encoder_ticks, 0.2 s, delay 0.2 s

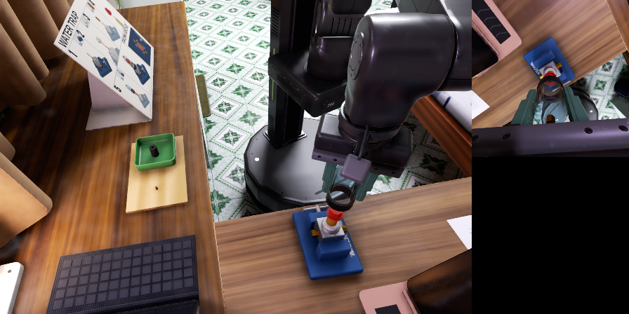R joints 33 47 50 0 83 -166, 553 -402 943, 0 0 -100, -74 -68 0, 40. Torso joints 347. Camera 730 -655 1335, -61 26 -75, 46 89 -6
2427,2580,2615,2046,2996,160,40,347

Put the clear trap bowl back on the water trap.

2427,2589,2629,2049,2975,158,30,347
